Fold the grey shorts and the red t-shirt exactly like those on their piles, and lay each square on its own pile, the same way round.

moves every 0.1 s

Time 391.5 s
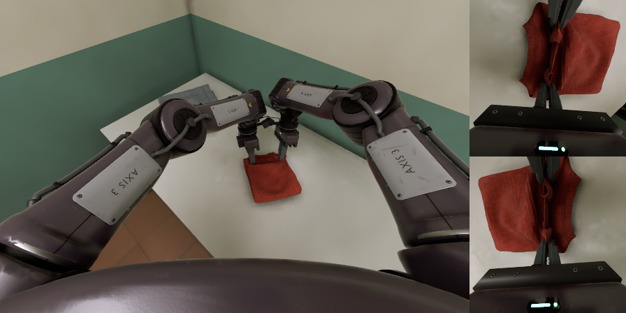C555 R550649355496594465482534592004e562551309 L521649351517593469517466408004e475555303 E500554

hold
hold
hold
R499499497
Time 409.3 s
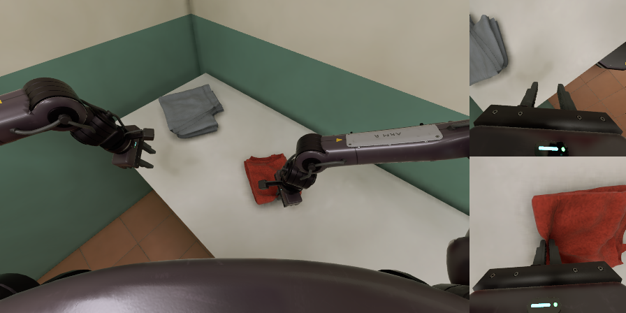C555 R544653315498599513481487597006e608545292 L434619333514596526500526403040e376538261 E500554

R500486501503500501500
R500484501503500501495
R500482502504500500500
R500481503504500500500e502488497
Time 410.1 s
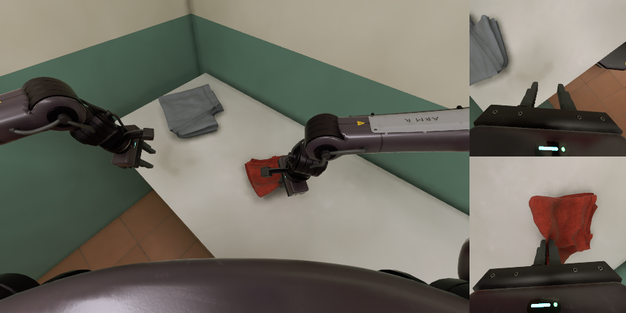C554 R543634319497598520481480596004e611536288 L434618333514596526500526403040e376538261 E500554

R498469512
R498468512
R497468513e497483499
R497468513e496483499
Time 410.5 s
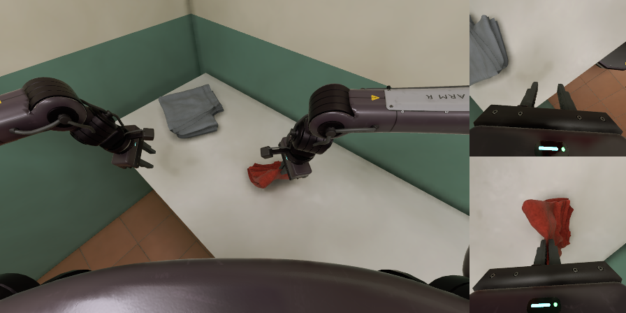C554 R542621325497598520481480596004e610530287 L434618333514596526500526403040e376538261 E500554

R498469512e496485499
R498470511e496486499
R498471511499500500500e494480498
R498472510e491477497
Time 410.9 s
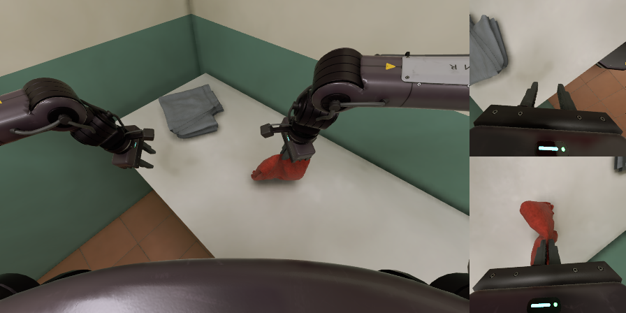C555 R541608330496598519481481596004e608523286 L434619333514596526500526403040e376538261 E500554

R498472510e491477496
R498474509499500500500e490479497
R499476508e491484498
R500478508e493489499
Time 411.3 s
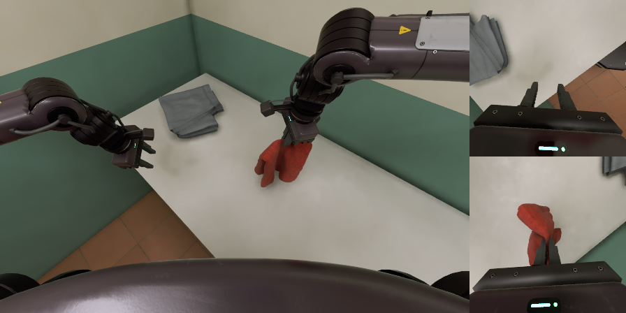C554 R540598334497598517481482597004e604513284 L434618333514596526500526403040e376538261 E500554

R499480507500500500500e493491500
R499482507e491488499
R500484506e490485497
R500486504500500500500e492488498
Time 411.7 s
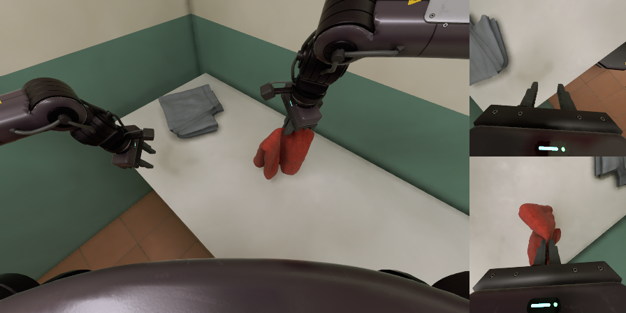C555 R540590338497598517481483597004e601508283 L434619333514596526500526403040e376538260 E500554

R500491501
hold
hold
hold
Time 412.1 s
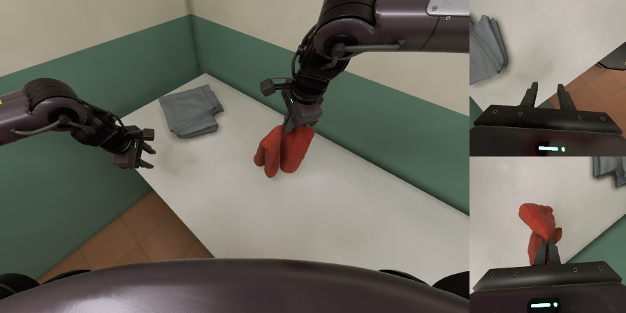C555 R539588338497599517481483597004e601507282 L434619333514596526500526403040e376538260 E500554

hold
hold
hold
hold
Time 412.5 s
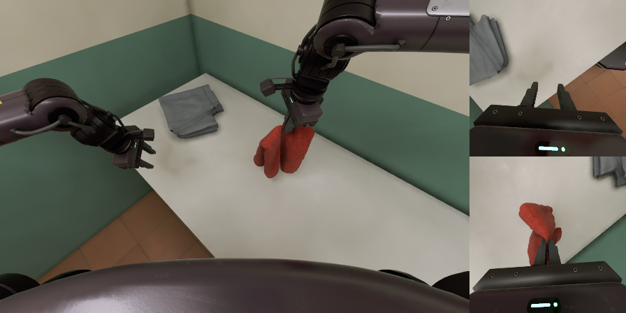C555 R539588338497599517481483597004e601507282 L434619333514596526500526403040e376538261 E500554

hold
hold
hold
hold
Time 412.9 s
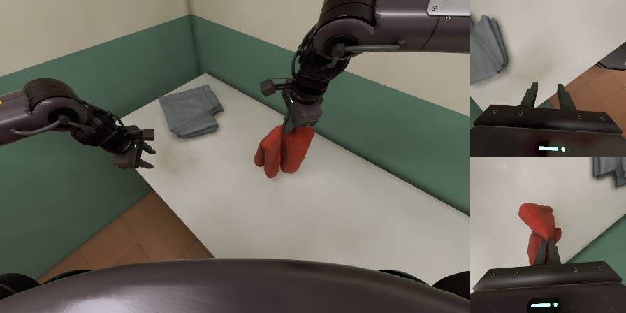C555 R539588338497599517481483597004e601507282 L434619333514596526500526403040e376538261 E500554

hold
hold
hold
hold
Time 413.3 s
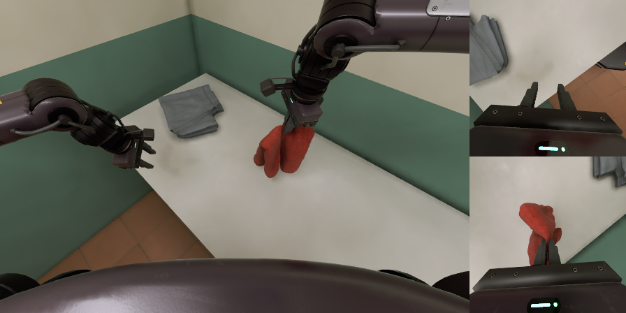C555 R539588338497599517481483597004e601507282 L434619333514596526500526403040e376538261 E500554

B498498495
B494493486
B490487474
B485482463
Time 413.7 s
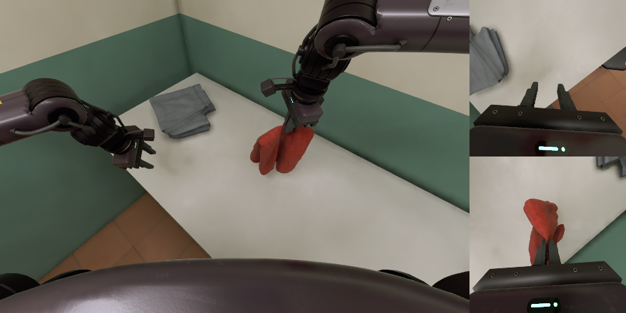C555 R540588338497599517481483597004e600507284 L435619332514596526500526403040e376538259 E500554

R505499498 B480478453
B476473444
B473470437
R500499498500500500500 B470468431
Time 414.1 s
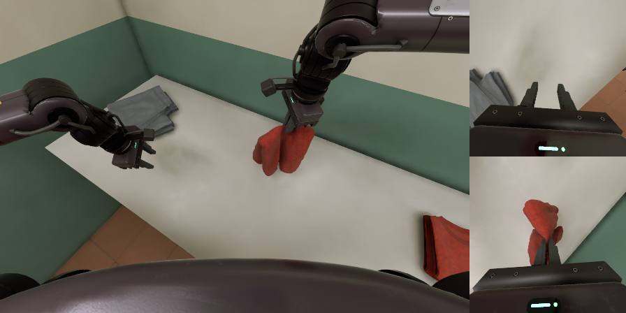C555 R540588338497599517481483597004e598507286 L435619332514596526500526403040e373538258 E500554

B468466426
B467465423
B467465423
B467465424
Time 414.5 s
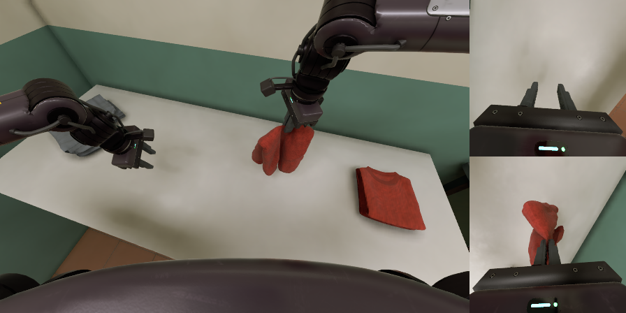C555 R539588338497599517481483597004e596507287 L434619332514596526500526403040e373538258 E500554

B469466427
B471469432
B474472438
B477475446
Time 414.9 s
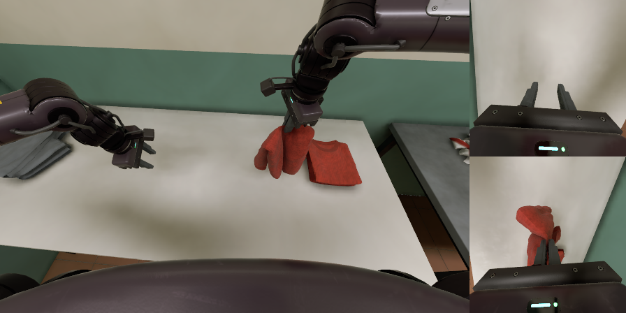C554 R539588338496599517481483597004e597507286 L434619333514596526500526403040e373538259 E500554

B482479455
B486484466
B491489477
B495494488
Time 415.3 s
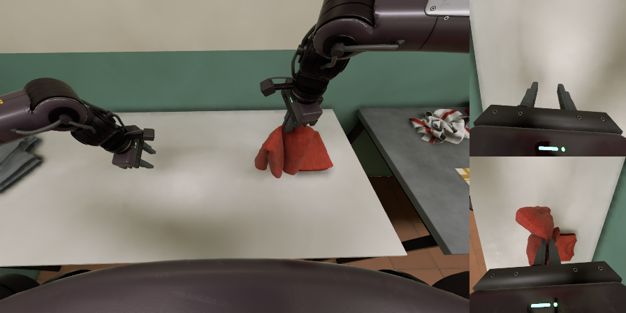C554 R539588339496599517481483597004e599507283 L434619333514596526500526403040e375538261 E500554

hold
hold
hold
hold
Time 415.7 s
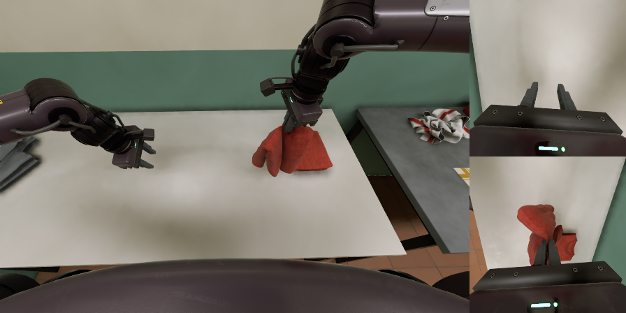C555 R539588338497599517481483597004e601507282 L435619333514596526500526403040e377538260 E500554

hold
R502499498
hold
hold
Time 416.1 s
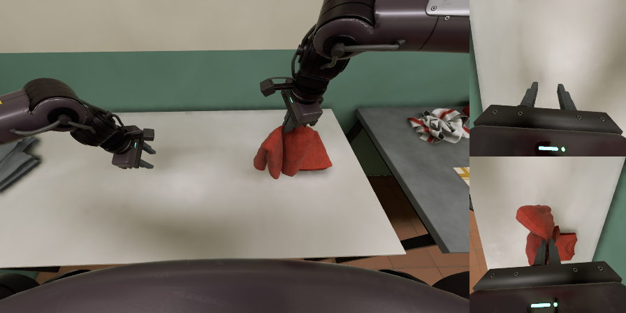C554 R539588338497599517481483597004e600507283 L434619333514596526500526403040e376538261 E500554

hold
hold
hold
hold
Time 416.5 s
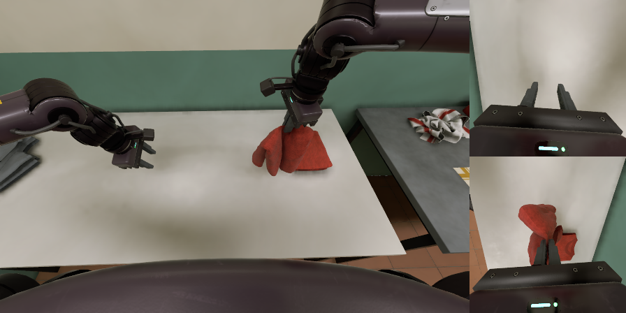C555 R539588338497599517481483597004e601507283 L434619333514596526500526403040e376538261 E500554

hold
hold
hold
hold
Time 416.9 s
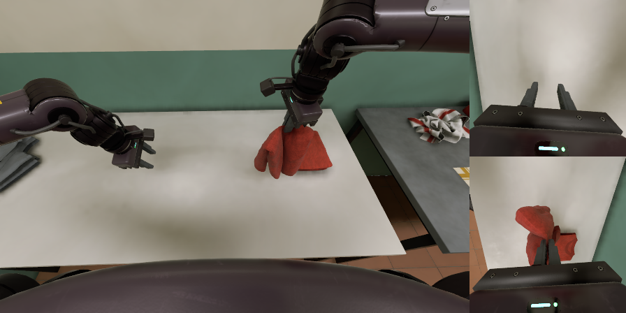C555 R539588338497599517481483597004e601507283 L434619333514596526500526403040e376538261 E500554

hold
hold
hold
hold
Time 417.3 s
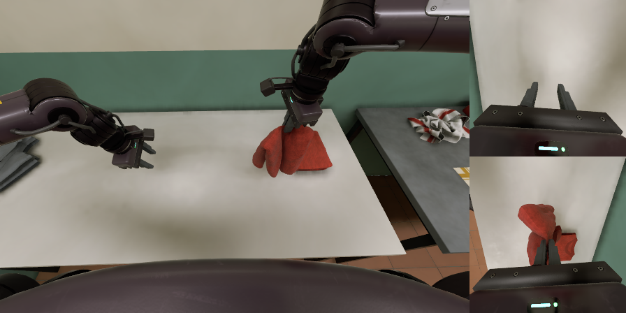C555 R539588338497599517481483597004e601507283 L434619333514596526500526403040e376538261 E500554

hold
hold
hold
hold
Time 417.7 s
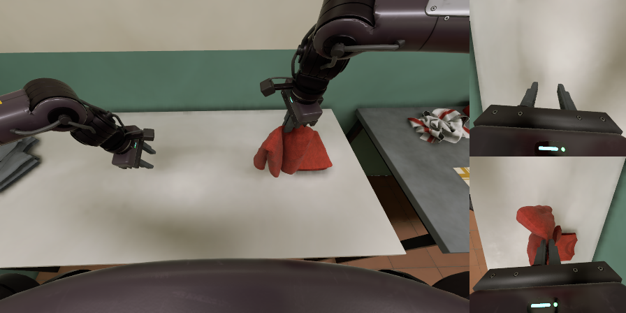C555 R539588338497599517481483597004e601507283 L434619333514596526500526403040e376538261 E500554

hold
hold
hold
hold
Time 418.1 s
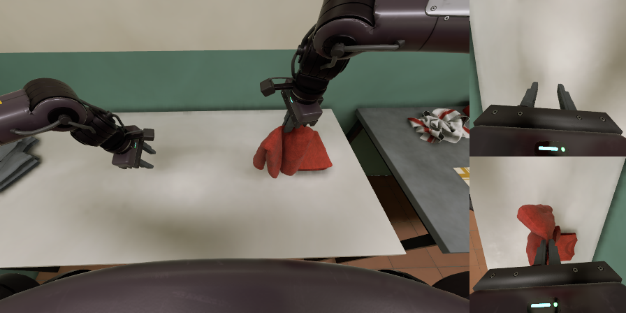C555 R539588338497599517481483597004e601507283 L434619333514596526500526403040e376538261 E500554

hold
hold
hold
hold
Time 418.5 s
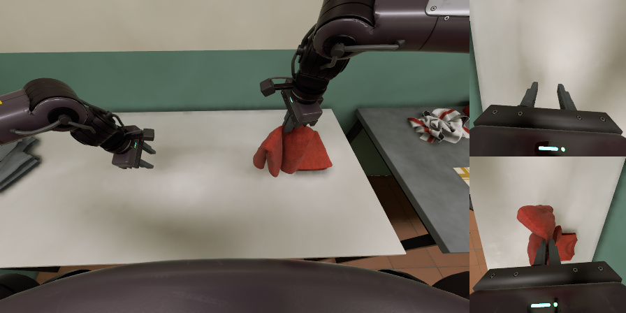C555 R539588338497599517481483597004e601507283 L434619333514596526500526403040e376538261 E500554

hold
hold
hold
hold
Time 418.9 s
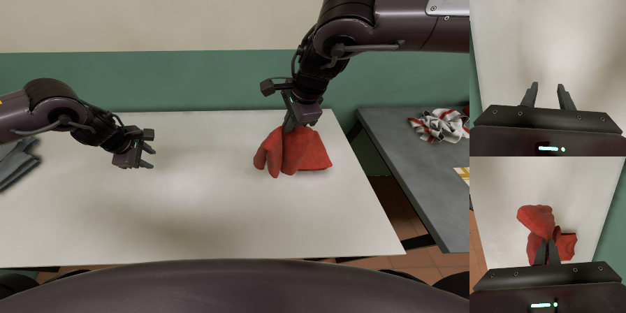C555 R539588338497599517481483597004e601507283 L434619333514596526500526403040e376538261 E500554

hold
hold
hold
hold
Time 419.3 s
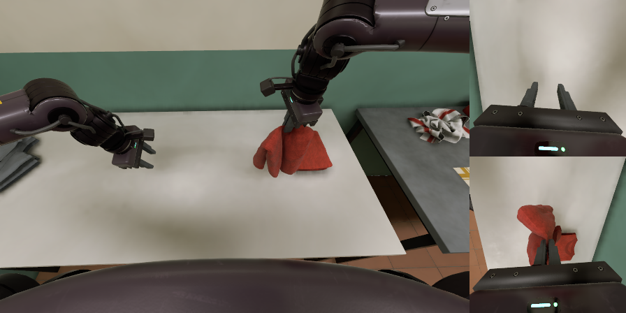C555 R539588338497599517481483597004e601507283 L434619333514596526500526403040e376538261 E500554

hold
hold
hold
hold
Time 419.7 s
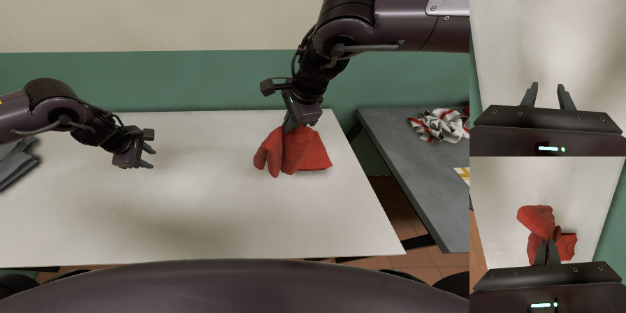C555 R539588338497599517481483597004e601507283 L434619333514596526500526403040e376538261 E500554

hold
hold
R498499501501493499500
R495499504501486497500
R494499505501484496500
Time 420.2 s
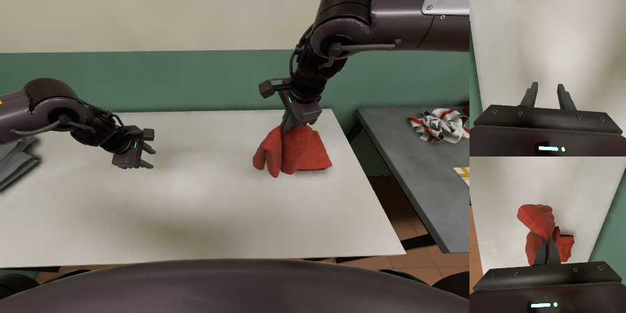C554 R538588339497598517471483594004e599506283 L434619333514596526500526403040e376538261 E500554

R494500505501484496500
R495500506502484496500
R495499506502483496500
R495499505501483496500
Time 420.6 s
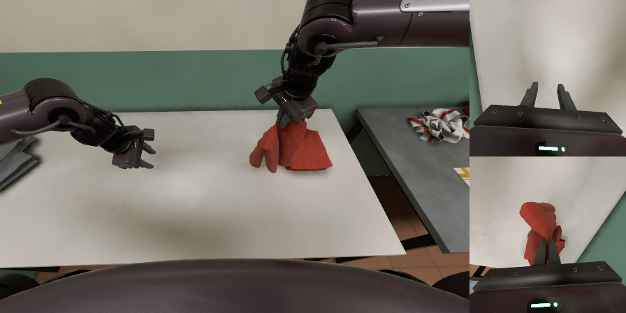C555 R536588342499598518450483585004e595505285 L434619333514596526500526403040e376538260 E500554

R495499505501484496500e488495504
R494500506501484496500e488495503
R494500506502483496500e489496503
R495499506502483497500e490497503
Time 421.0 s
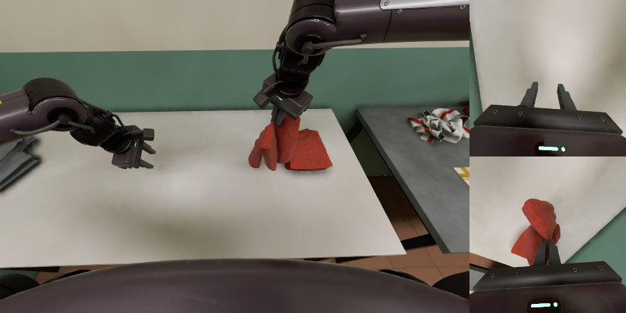C555 R533588345500598519430486570004e590502287 L434619333514596526500526403040e376538260 E500554

R495499506501483497500
R495500506501483496500
R495500506502484496500
R495499506502484496500
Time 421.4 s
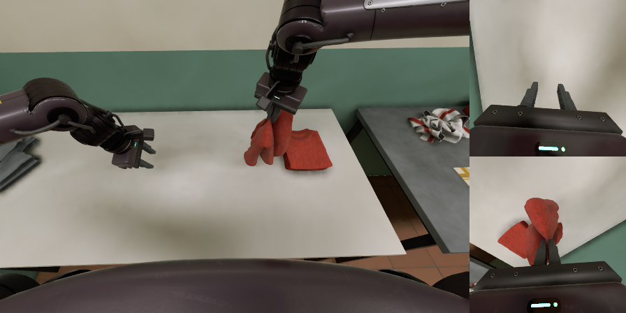C555 R530589349501598522412490547004e586501288 L434619333514596526500526403040e376538260 E500554

R495499506501483496500
R495500506501483496500
R495500506502484496500
R495500507502484496500
